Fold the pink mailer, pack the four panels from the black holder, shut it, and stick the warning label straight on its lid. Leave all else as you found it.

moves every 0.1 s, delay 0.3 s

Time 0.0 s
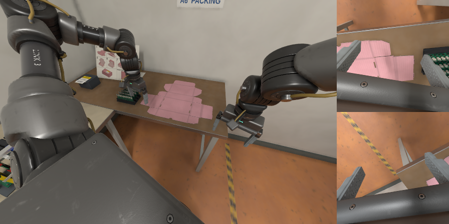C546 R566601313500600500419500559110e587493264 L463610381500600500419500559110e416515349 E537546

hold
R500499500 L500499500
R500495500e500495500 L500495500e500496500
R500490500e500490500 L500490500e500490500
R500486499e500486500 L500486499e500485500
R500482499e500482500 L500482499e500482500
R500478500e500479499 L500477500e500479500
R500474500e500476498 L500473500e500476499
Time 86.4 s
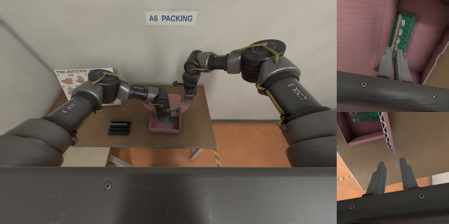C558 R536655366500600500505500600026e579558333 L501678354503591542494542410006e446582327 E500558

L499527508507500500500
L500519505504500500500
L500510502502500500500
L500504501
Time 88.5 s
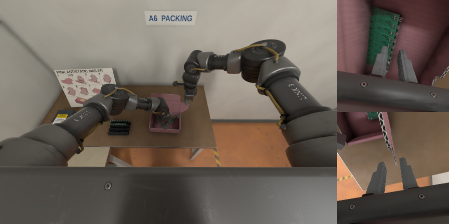C558 R535655366500600500505500600026e578558333 L499693350502596529494529404019e446588325 E500558

L460487497495499501500
L448495496495499500500
L438499497495498500500
L433501496494498500500
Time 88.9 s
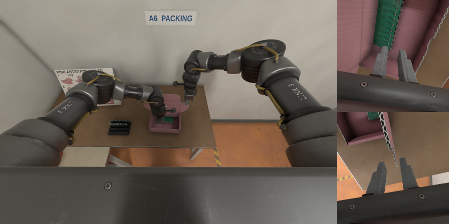C558 R535655366500600500505500600026e579558333 L489680348501598522495522403019e434580328 E500558

L433501496494498500500
L435501496494498500500e449488485
L435501496494498500500
L436500496495498500500
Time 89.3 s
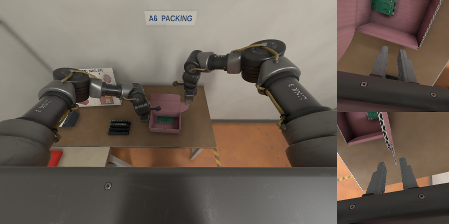C558 R536655366500600500505500600026e579558333 L464679346501599514497515401019e411576324 E500558

L434501496495498501500
L437501497495498501500
L445502497495499500500
L462504498496499500500
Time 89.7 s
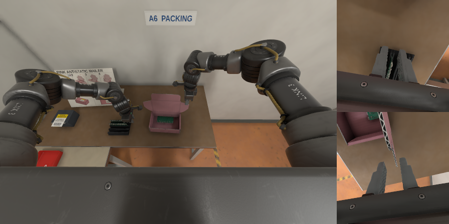C558 R535655366500600500505500600026e578558333 L437680344500600507500507400019e392572316 E500558

L478507499
L490513499
L495517499
L498513500
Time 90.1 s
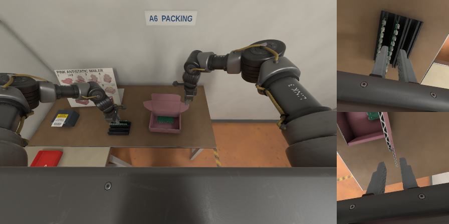C558 R536655366500600500505500600026e579558333 L417681344500600501502501400019e384571310 E500558

hold
L500500500500500500500
hold
L501501500
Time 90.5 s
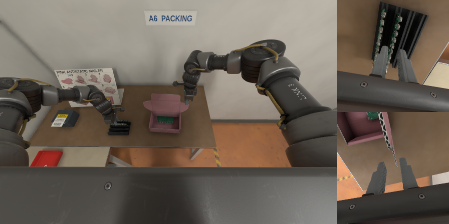C558 R536655366500600500505500600026e579558333 L415687343500600500502500400019e385574310 E500558

L501507500
L500514500
L499518500
L500516500
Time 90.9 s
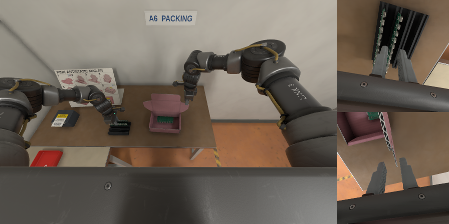C558 R536655366500600500505500600026e579558333 L415687343500600500502500400019e385575310 E500558

L500510500
hold
hold
hold
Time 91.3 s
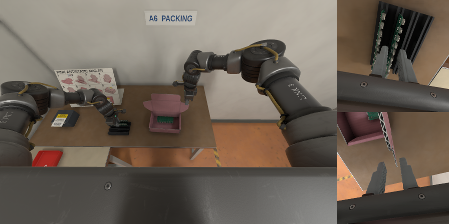C558 R536655366500600500505500600026e579558333 L415694343500600500502500400019e388579310 E500558

L500500500500500500495
hold
hold
L501499500500500500496
hold
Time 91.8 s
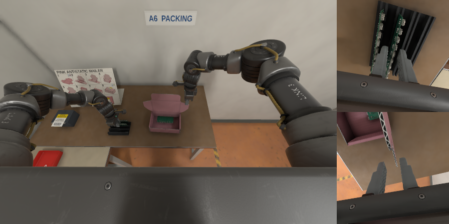C558 R536655366500600500505500600026e579558333 L414694343500600500502500400019e388580310 E500558

L500499500500500500497
L500500500
L500500499500500500497
hold
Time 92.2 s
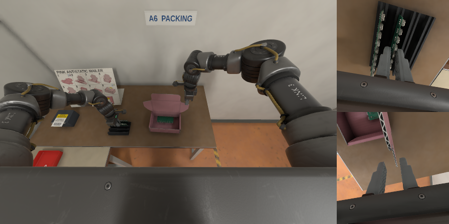C558 R536655366500600500505500600026e579558333 L415694343500600500502500400010e388580311 E500558

hold
L500498499
L500494499
L500480499499499500505
L500460499
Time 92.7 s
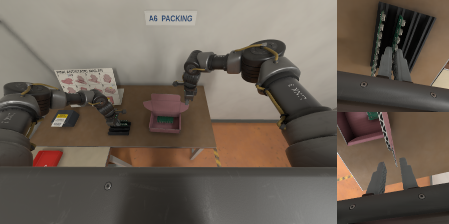C558 R536655366500600500505500600026e579558333 L415694344500600501501501400006e388579310 E500558

L503453499500499500500
L509463500502500500500e492474501
L515477501502501500500
L521486503503501500500
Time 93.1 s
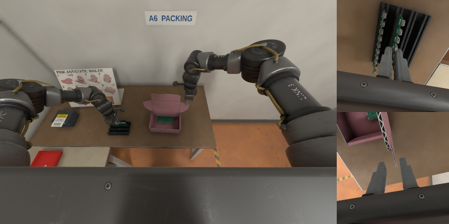C558 R536655366500600500505500600026e579558332 L415683343500600500502500400006e383571309 E500558

L533492505505502500500
L548497505507503500500
L558500505509503500500
L563500506510503500500
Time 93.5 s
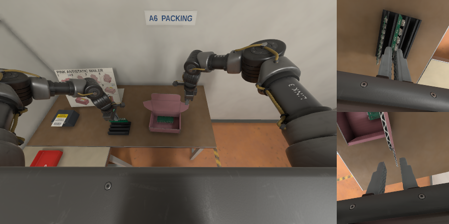C558 R536655366500600500505500600026e579558333 L422674344500600504501504400006e385566312 E500558

L563500507510503499500
L563501507510503499500
L562502507509502499500
L562502506509501500500
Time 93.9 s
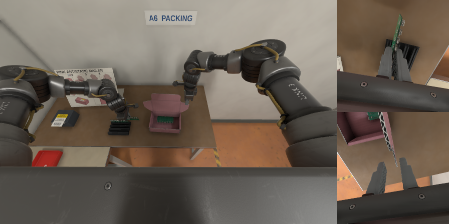C558 R536655366500600500505500600026e579558333 L446673347500599517496517402006e399571320 E500558

L562502506508500500500
L563502506508500500500
L563503507507500499500
L563504506507500499500
